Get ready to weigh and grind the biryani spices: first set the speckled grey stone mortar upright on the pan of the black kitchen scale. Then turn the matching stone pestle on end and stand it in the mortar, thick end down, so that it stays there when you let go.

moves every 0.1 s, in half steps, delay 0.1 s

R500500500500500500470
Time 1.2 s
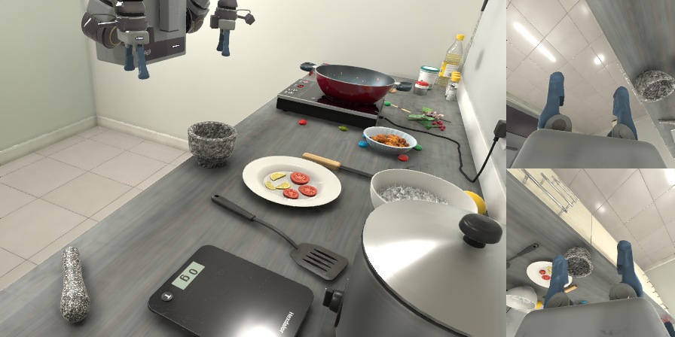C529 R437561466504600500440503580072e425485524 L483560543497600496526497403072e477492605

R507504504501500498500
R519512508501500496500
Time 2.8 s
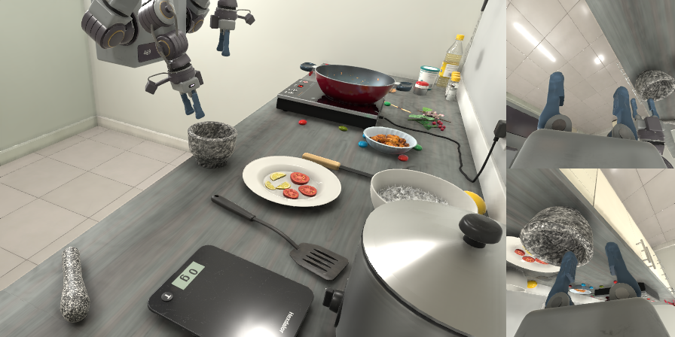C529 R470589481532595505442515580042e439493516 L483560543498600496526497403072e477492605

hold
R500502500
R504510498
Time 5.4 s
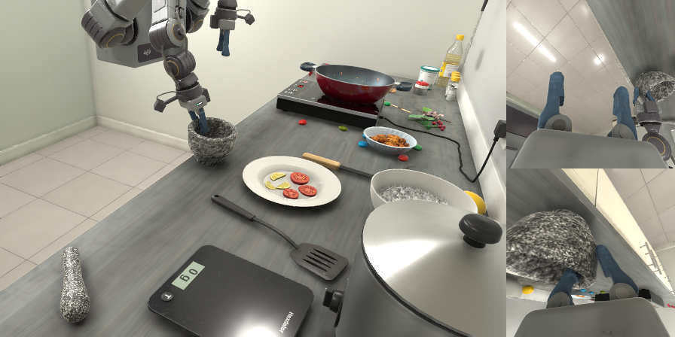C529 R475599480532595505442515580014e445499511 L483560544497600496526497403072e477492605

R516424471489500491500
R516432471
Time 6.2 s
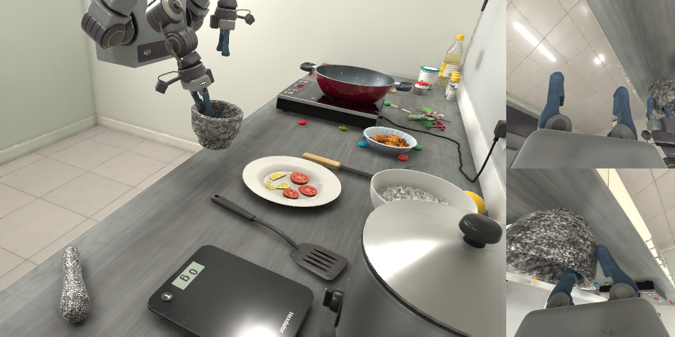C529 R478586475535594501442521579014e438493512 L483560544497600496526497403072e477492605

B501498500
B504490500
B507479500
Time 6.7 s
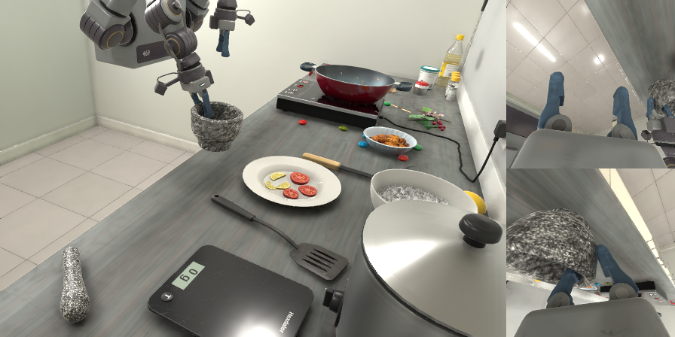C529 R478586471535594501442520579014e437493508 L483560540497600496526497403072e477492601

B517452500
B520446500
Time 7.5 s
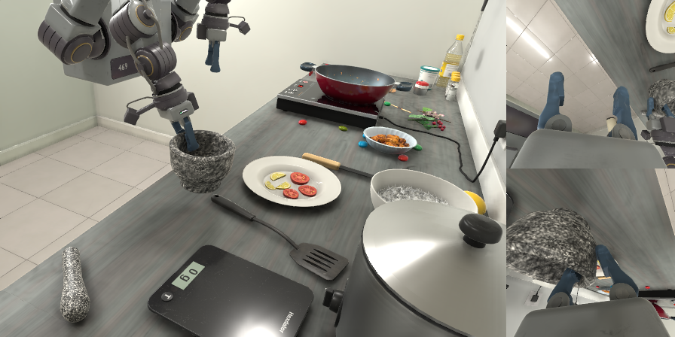C529 R475586420536593500442522579014e434493458 L479560489497600496526497403072e473492551

B515457500
R502492501495500496500 B512466500
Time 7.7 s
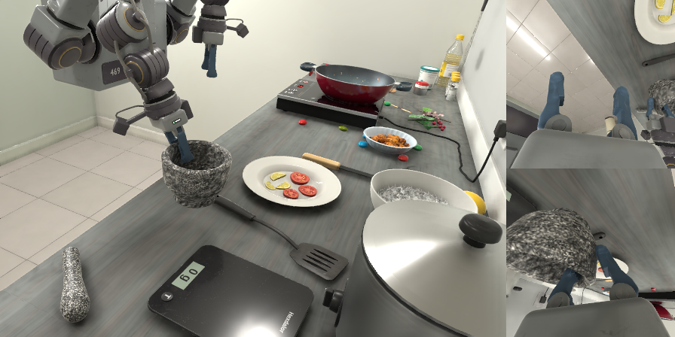C529 R474586408536593500442522579014e433493446 L478560477497600496526497403072e472492538

B509476500
B505486500
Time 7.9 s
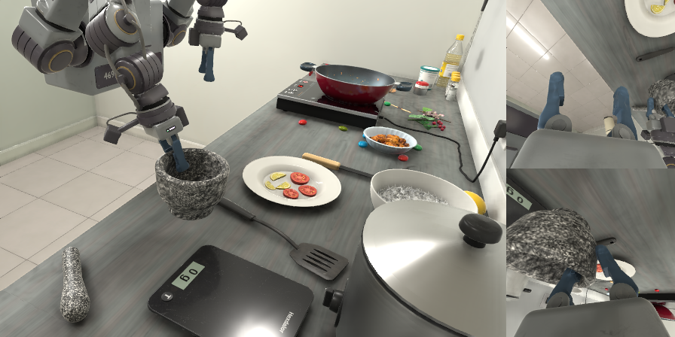C529 R473586400536593500442522579014e432493438 L477560468497600496526497403072e471492530

hold
R500492500
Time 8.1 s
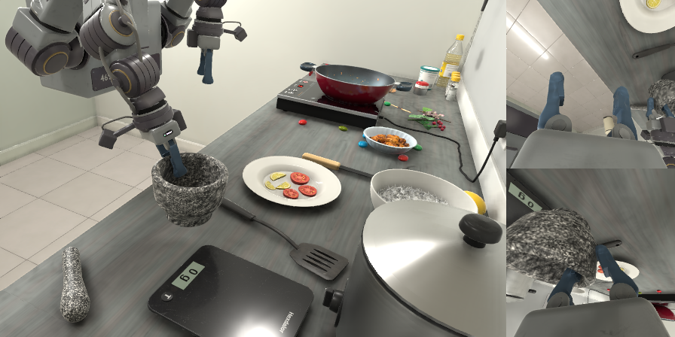C529 R473586396536593500443522579014e432493434 L477560465497600496526497403072e471492526

hold
hold
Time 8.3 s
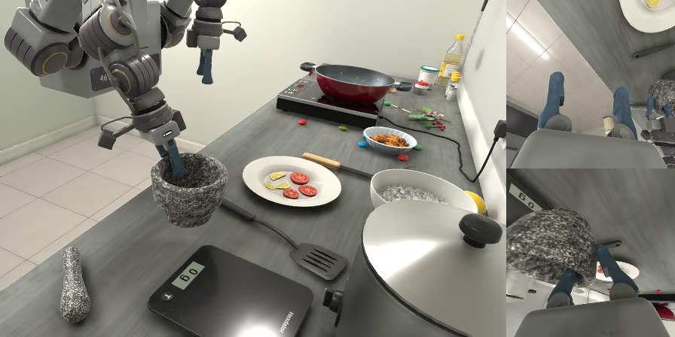C529 R473586396536593500442522579014e432493434 L477560465497600496526497403072e471492526

hold
hold
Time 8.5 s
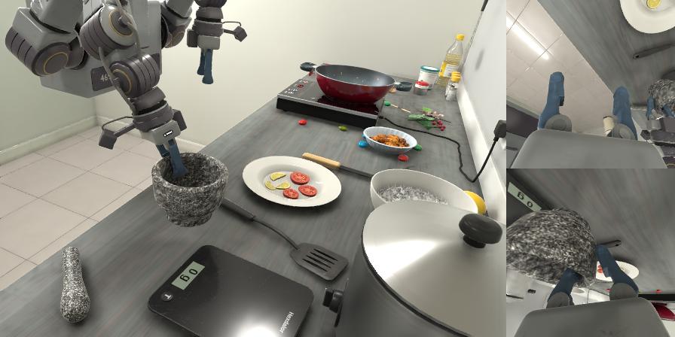C529 R473586396536593500442522579014e432493434 L477560465497600496526497403072e471492526

hold
R506492489
R515492479495502496500
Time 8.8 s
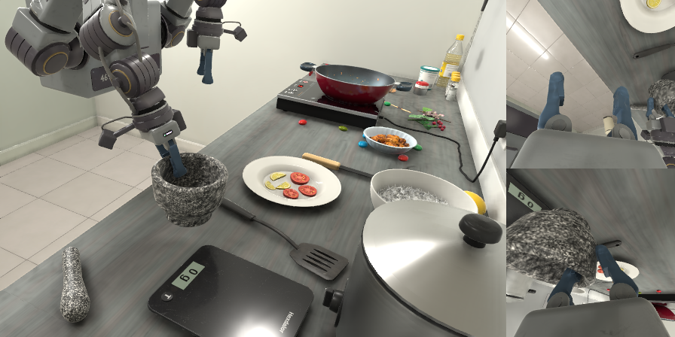C529 R473586396536593500442522579014e432493434 L477560465497600496526497403072e471492526

R526492462494504495500
R539490446492506494500
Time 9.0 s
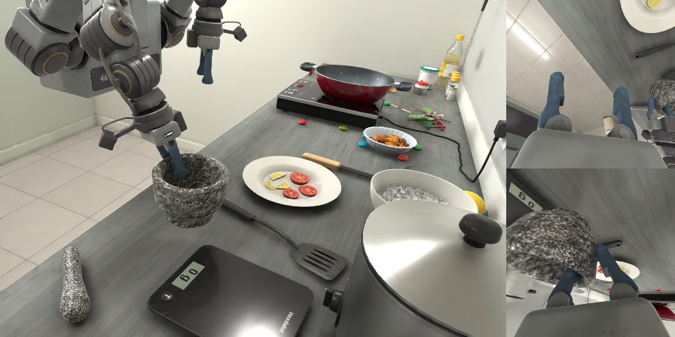C529 R473586395536593500443522579014e432493433 L477560465497600496526497403072e471492526

R551490431492508494500
R563490417489510494500
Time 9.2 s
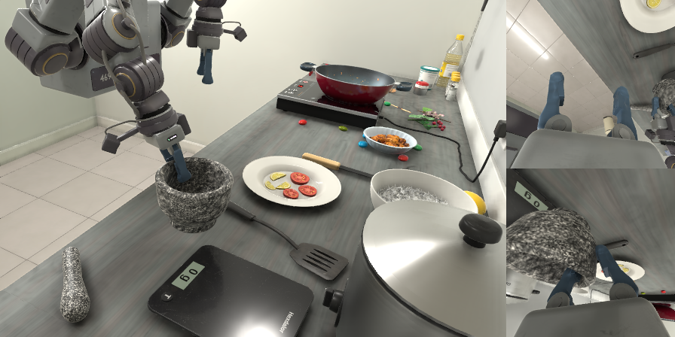C529 R476586392536593499444523580014e433495431 L477560465497600496526497403072e471492526

R571488403489510494500
R576488397489512491500
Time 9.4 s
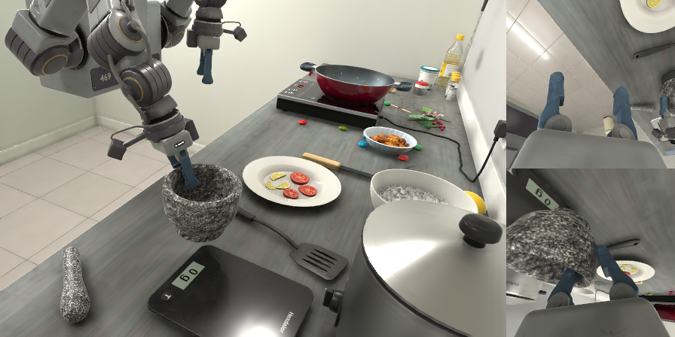C529 R481586386537593498446523581014e435497426 L477560465497600496526497403072e471492526

R577492395489512491500
R572498402489512491500
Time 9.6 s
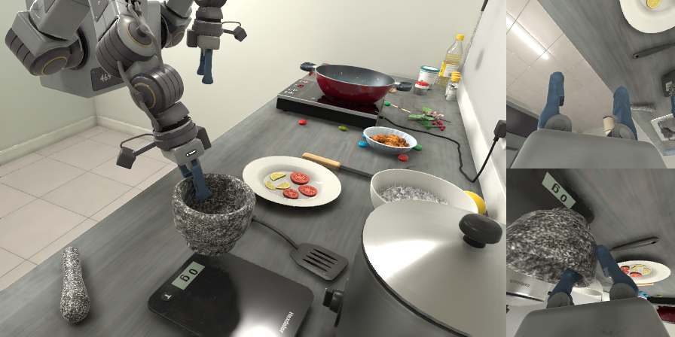C529 R487586378537593495448525582014e436501421 L477560465498600496526497403072e471492526

R560506417491510492500
R547512435
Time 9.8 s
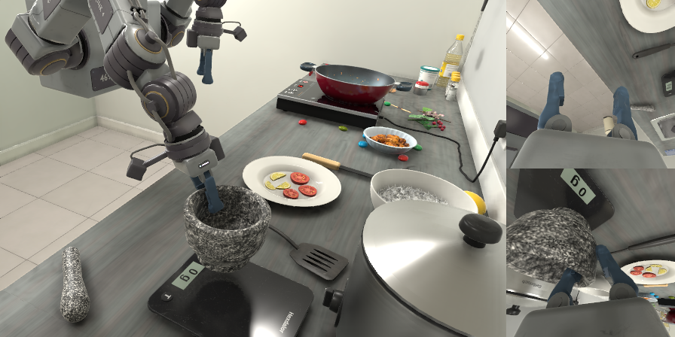C529 R493586370538592493451526583014e438507415 L477560465498600496526496403072e471492526

R535520454492504494500
R525524466
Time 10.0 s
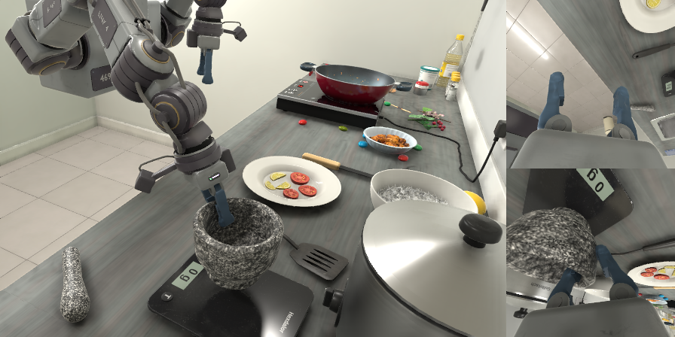C529 R497588364538592491453527584014e439512410 L477560465498600496526496403072e471492526

R518526478
R513526484
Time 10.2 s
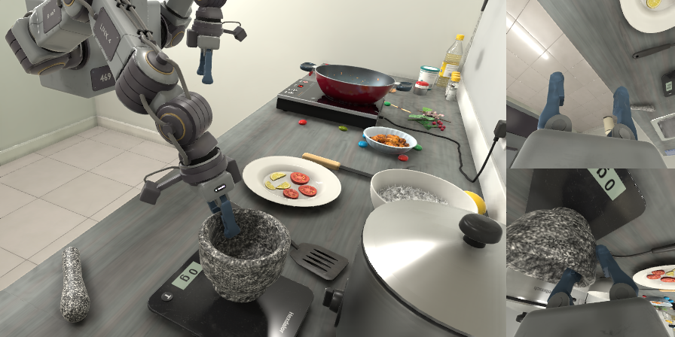C529 R499591361539592490454528584014e440516408 L477560465497600496526497403072e471492526

R509524489
R506524492
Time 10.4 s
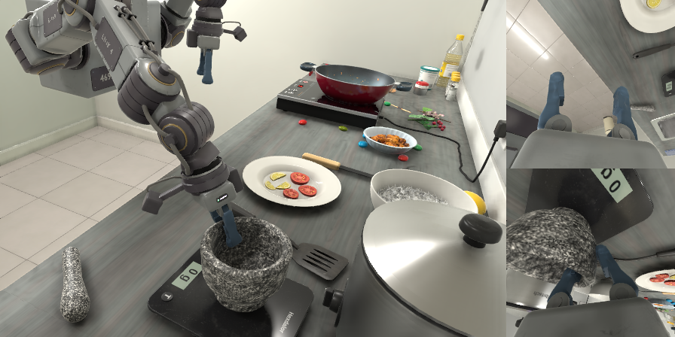C529 R500594360539592490454528584014e440518406 L477560465497600496526497403072e471492526

R505518494
R504520495499500502523
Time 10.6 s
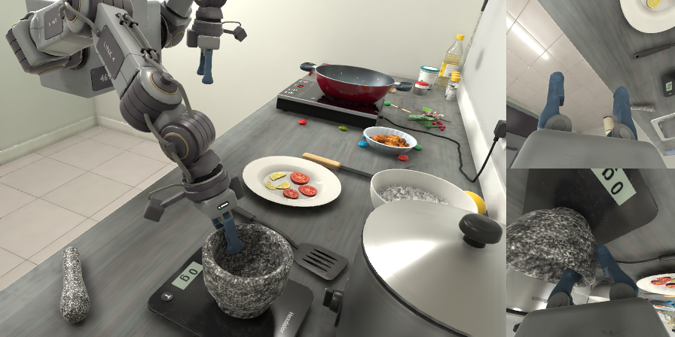C529 R500596360539591490454529584014e441520406 L477560465497600496526497403072e471492526

hold
hold
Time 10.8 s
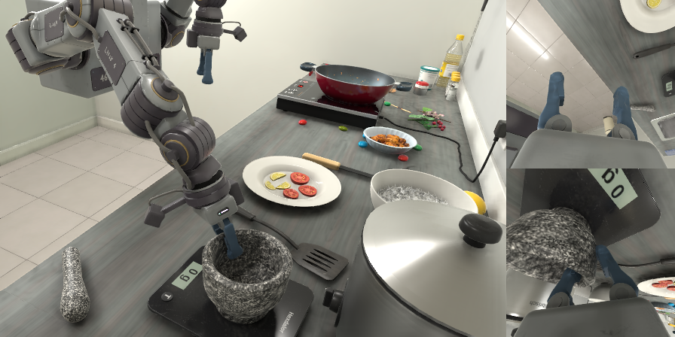C529 R501598359539592490454529584015e441522405 L477560465497600496526497403072e471492526

hold
hold
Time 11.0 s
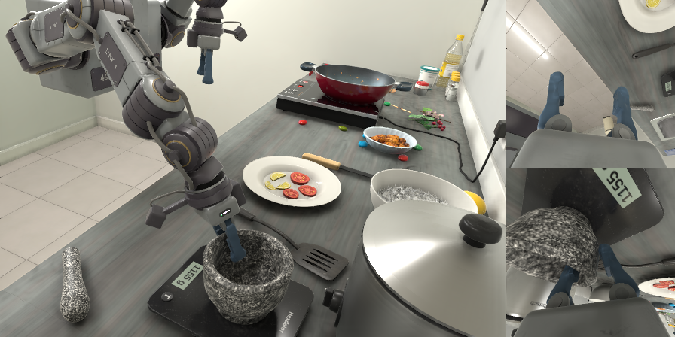C529 R501598359539592490454529584028e441522405 L477560465497600496526496403072e471492526

hold
hold
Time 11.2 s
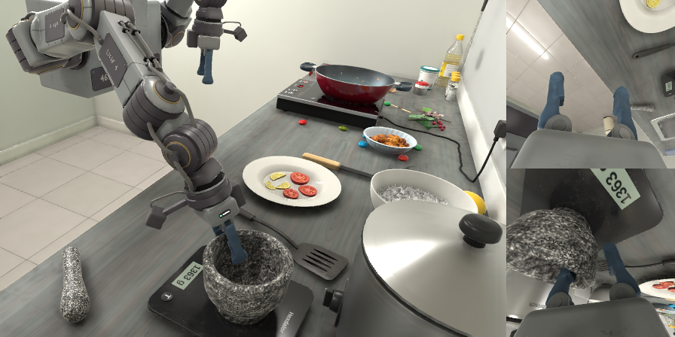C529 R501599359539592490454529584037e441522405 L477560465497600496526497403072e471492526

hold
R496488502
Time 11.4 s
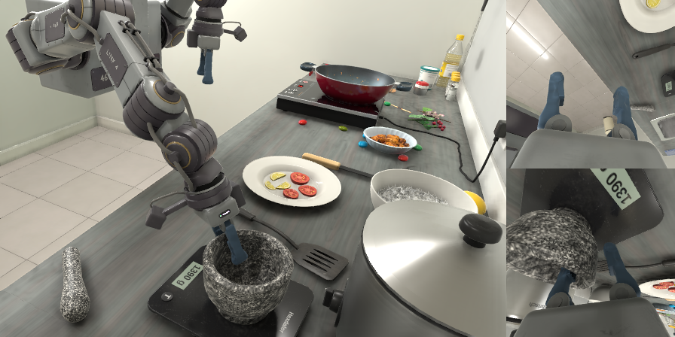C529 R501599359539592490454529584037e441522405 L477560465497600496526497403072e471492526

R489472504
R479450506e490456518
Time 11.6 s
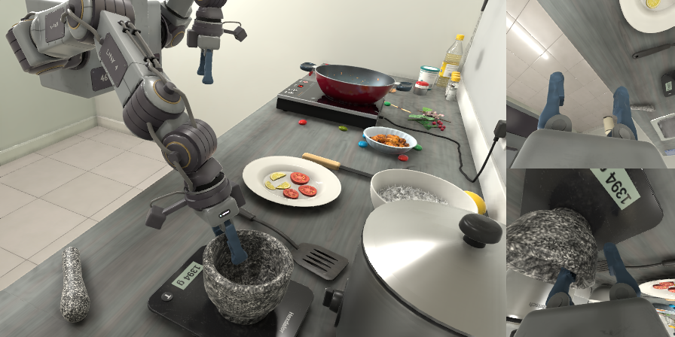C529 R501599359539592490454529584037e441522405 L477560465497600496526497403072e471492526

R470434509e485444524
R457426509496494502500
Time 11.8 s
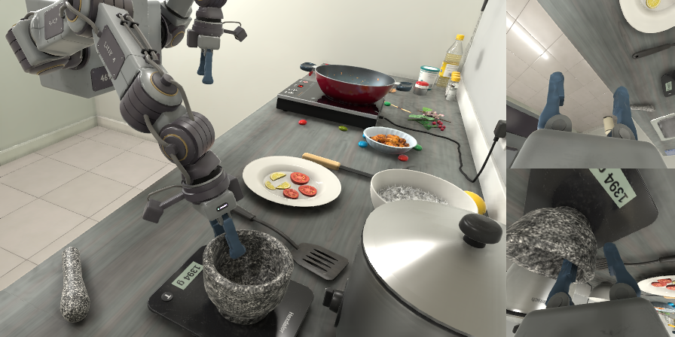C529 R500595360539592489454529584037e441519406 L477560465497600496526497403072e471492526

R447428508492486504513
R437442508485476509500
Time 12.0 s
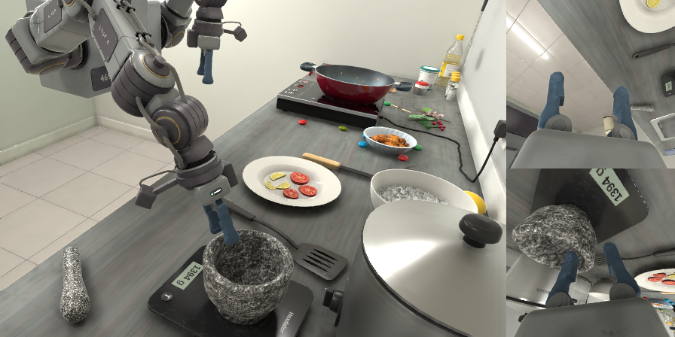C529 R497589360539591489454530584037e439514409 L477560465497600496526497403072e471492526

R431460506481468510500
R429482504479464514500
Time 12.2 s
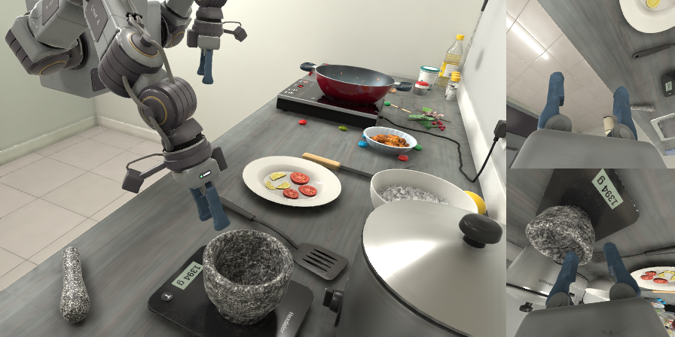C529 R492584361538592488449532580037e437508412 L477560465497600496526497403072e471492526

R428496503477462515500
R429506504479460516500
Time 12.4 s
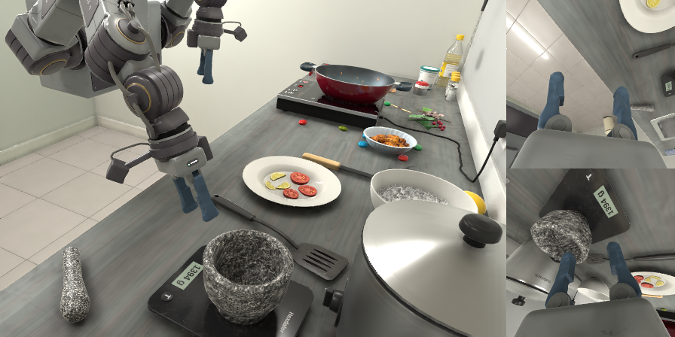C529 R486582361537592486440535572050e436505415 L477560465497600496526497403072e471492526

R431510503479458516500
R431514503479458516500
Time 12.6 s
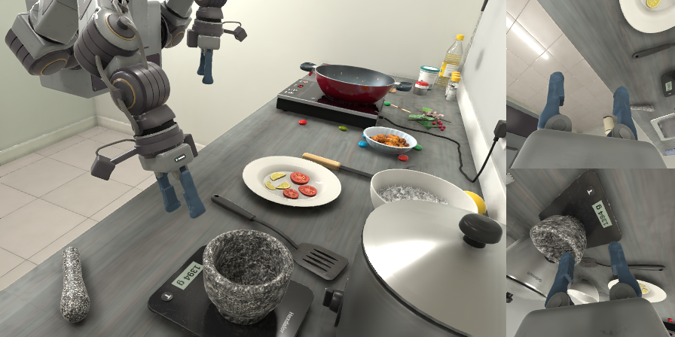C529 R480582362535592484431537563050e437503418 L477560465497600496526497403072e471492526

R429516502479458516500
R431516503478460518500
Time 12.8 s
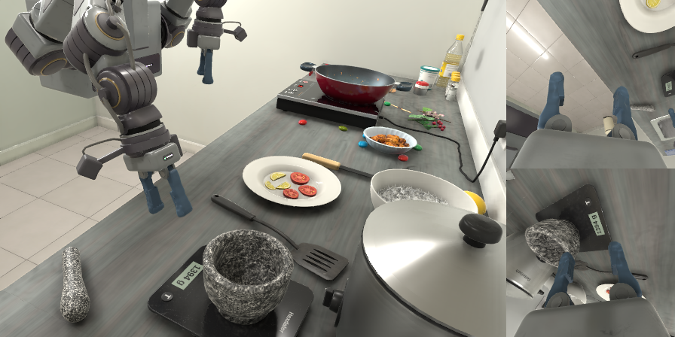C529 R475583362533593482423537552050e437502420 L477560465497600496526497403072e471492526

R431514503479460519500e514502524
R431514503479460519500e515504523
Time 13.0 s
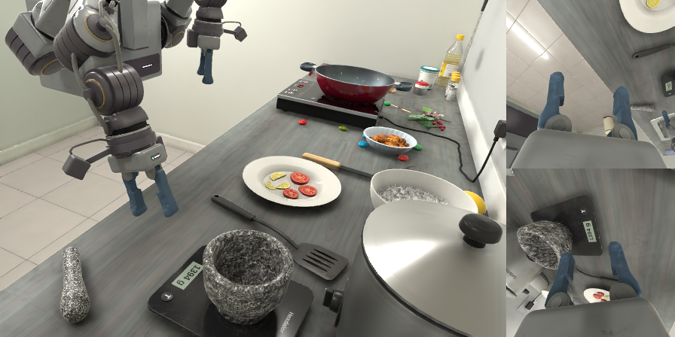C529 R469584362531593480416536540050e438502421 L477560465497600496526497403072e471492526

R431514503480460518500e513506516
R430514500480460518500
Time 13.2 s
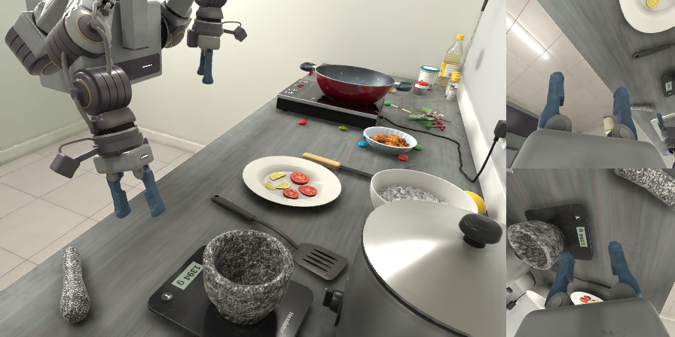C529 R463586362528593478410534528050e439502424 L477560465497600496526497403072e471492526

R432516501482460519500
R432516501484458520500
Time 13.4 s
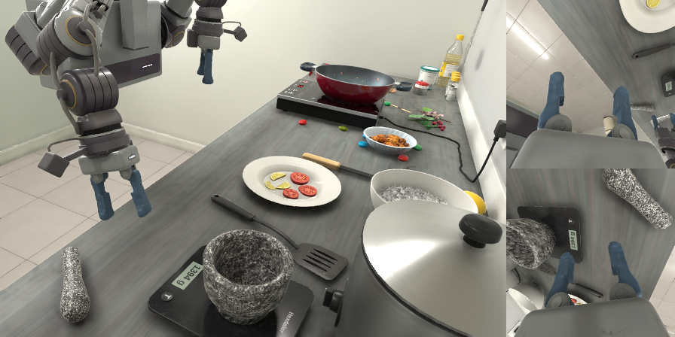C529 R458587362527593476406531516050e440503425 L477560465497600496526497403072e471492526

R432520501484458520500
R433522500482460522500
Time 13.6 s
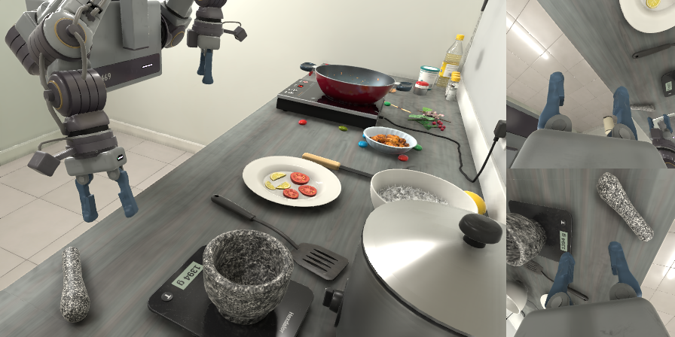C529 R452588362525593474404526503050e440503425 L477560465497600496526497403072e471492526

R434526498482460522500
R440532495484460520500
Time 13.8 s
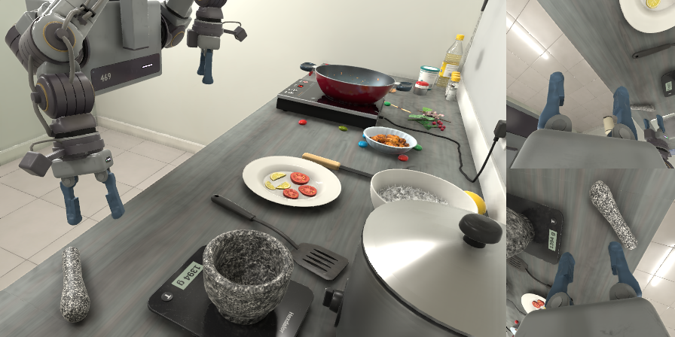C529 R447590362523593472403521491050e441504425 L477560465497600496526497403072e471492526

R445538491485462521500
R459540490486466520500
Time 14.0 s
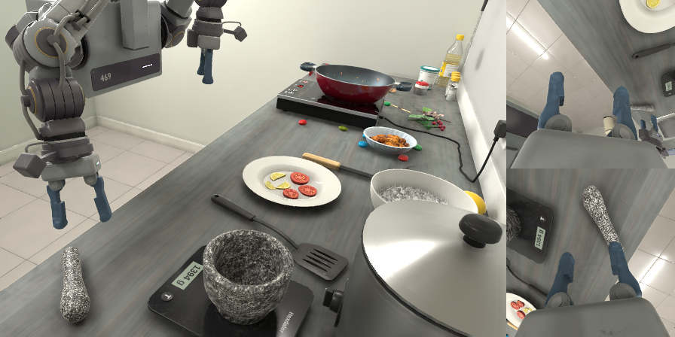C529 R442592362520593470403514479050e442505424 L477560465497600496526497403072e471492526

R473540489489470517500
R488534490491476514500
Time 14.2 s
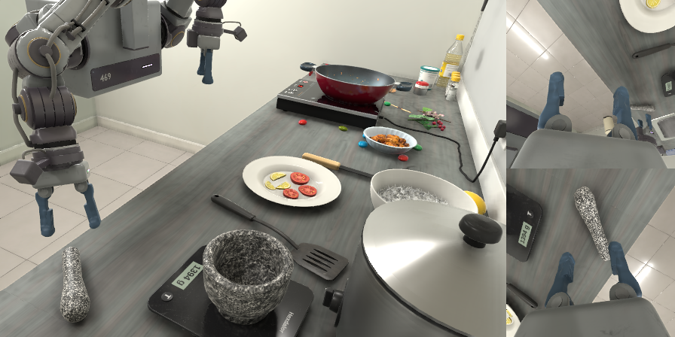C529 R438595361518593468405508468050e442507422 L477560465497600496526496403072e471492526

R495528491494482511500
hold
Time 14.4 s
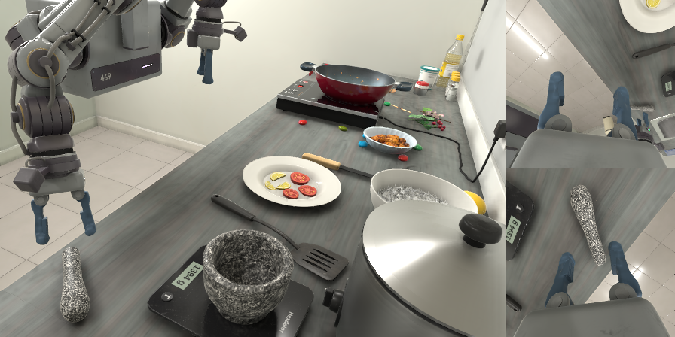C529 R436599360517593467408503461050e444510420 L477560465497600496526496403072e471492526

R501508496497494503500
R501502498
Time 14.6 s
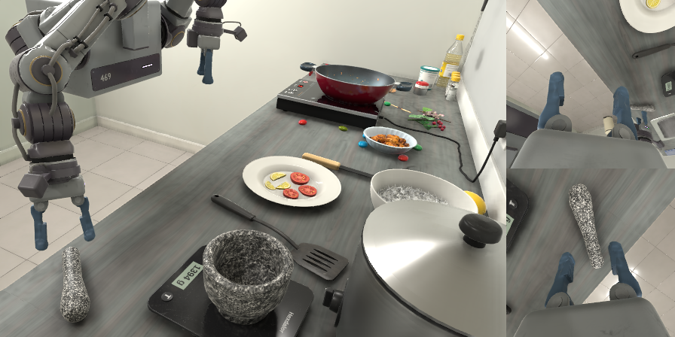C529 R436600360516593467409500458050e444511420 L477560465497600496526496403072e471492526

hold
hold
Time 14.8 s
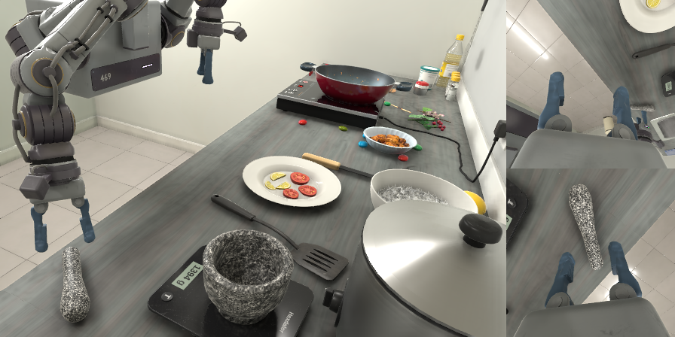C529 R436601359516593466410500457050e444512419 L477560465497600496526497403072e471492526

R503510497
R506522492
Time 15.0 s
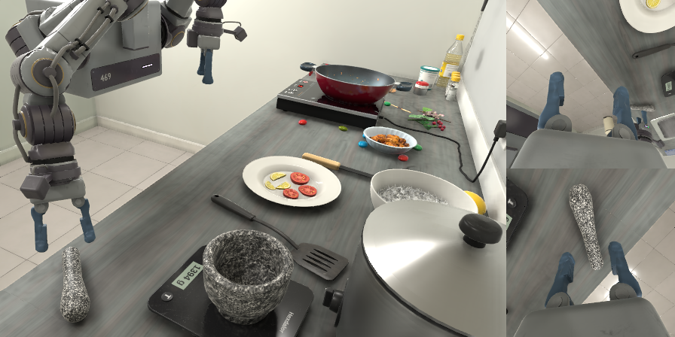C529 R436601359516593466410500456050e445512420 L477560465497600496526497403072e471492526

R509538486e511534480
R510550485
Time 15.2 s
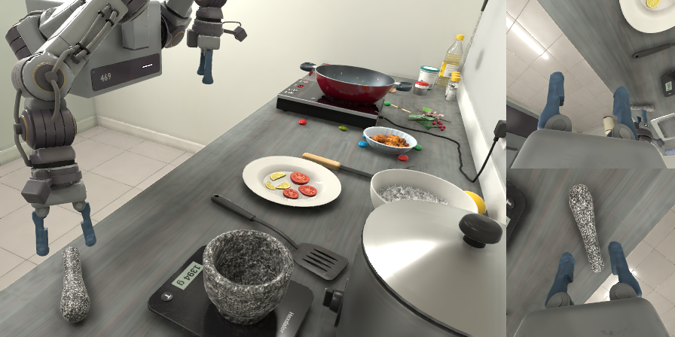C529 R437603359516593466410500456050e445513419 L477560465497600496526497403072e471492526

R510552482
R508550484498500499460
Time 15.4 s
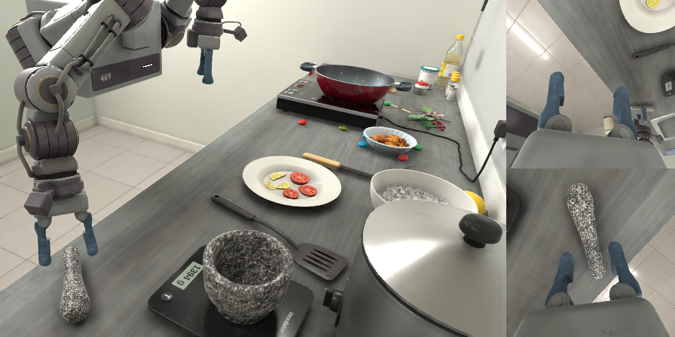C529 R438607357516593466410500456050e446516417 L477560465498600496526496403072e471492526

R507540485498502499460
R506530489500502500460
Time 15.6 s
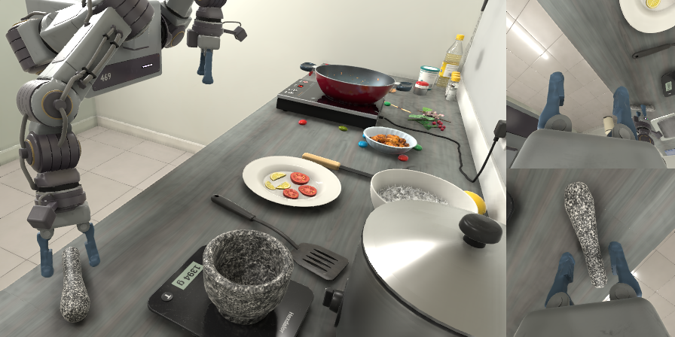C529 R438611356516593466410500457050e446519415 L477560465498600496526496403072e471492526

R505518494
R503508497500500500460
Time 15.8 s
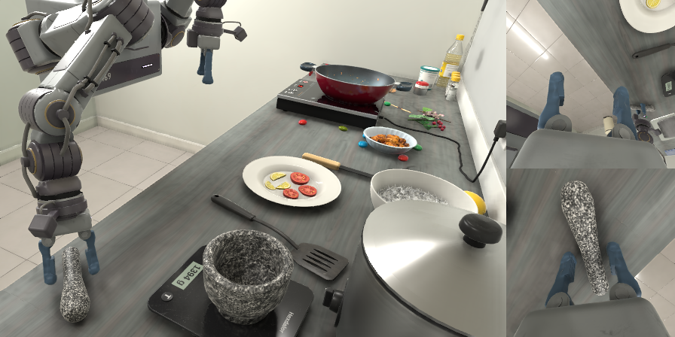C529 R439613355516593466410500457042e447522413 L477560465497600496526496403072e471492526

R500504500500500500463
R500502500
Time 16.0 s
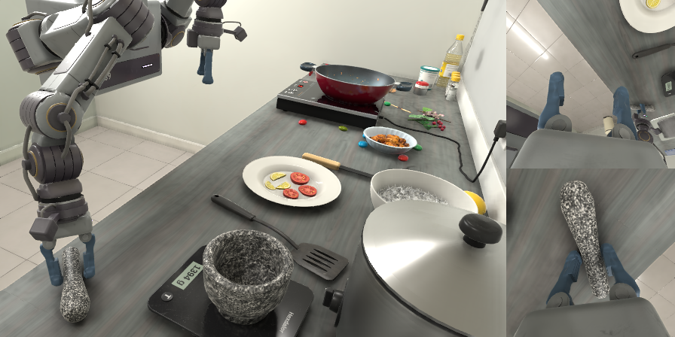C529 R439614355516593466410500457026e447522413 L477560465497600496526496403072e471492526

hold
hold
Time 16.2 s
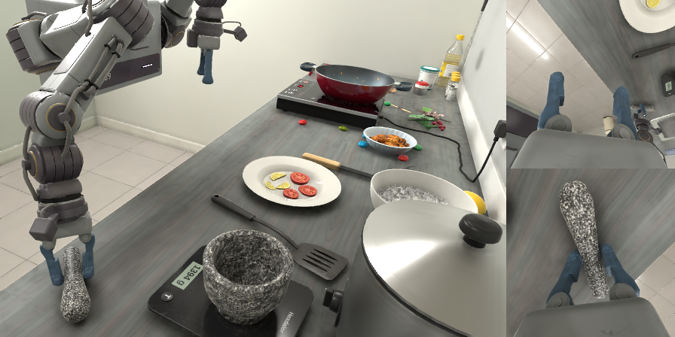C529 R439614355516593466410500457026e447522413 L477560465497600496526496403072e471492526

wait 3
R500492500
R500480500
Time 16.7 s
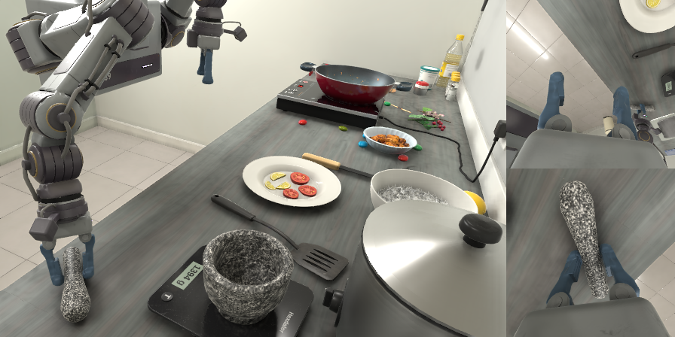C529 R439614355516593466410500457026e447522413 L477560465497600496526497403072e471492526

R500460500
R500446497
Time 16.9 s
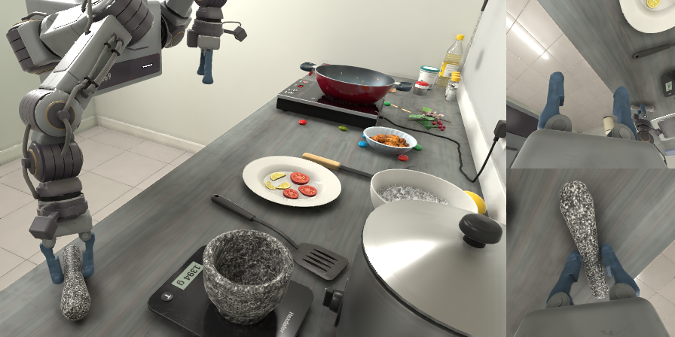C529 R439613355516593466410500457026e447522413 L477560465497600496526497403072e471492526

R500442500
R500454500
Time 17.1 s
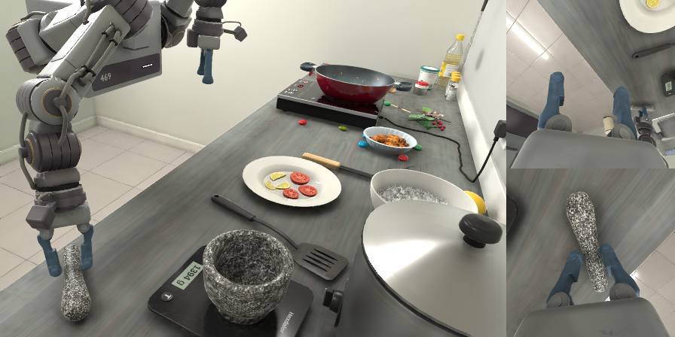C529 R439608355516593466410500457026e446519414 L477560465497600496526496403072e471492526

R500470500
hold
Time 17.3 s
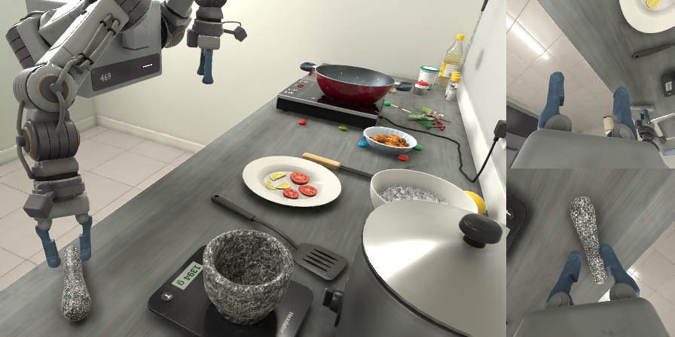C529 R439604355516593466410500457023e445516416 L477560465497600496526497403072e471492526

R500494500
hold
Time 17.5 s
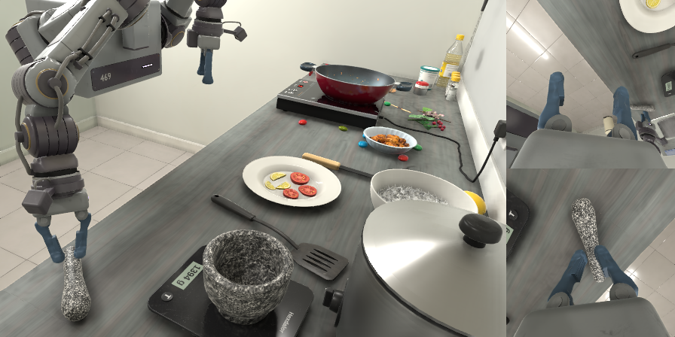C529 R439603355516593466410500457008e445515416 L477560465497600496526497403072e471492526

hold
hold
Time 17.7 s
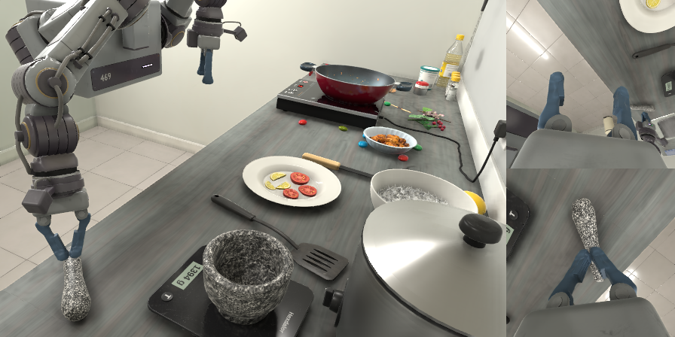C529 R439603355516593466410500457000e445514417 L477560465497600496526497403072e471492526

R500500500500500500540
R500500500500500500540
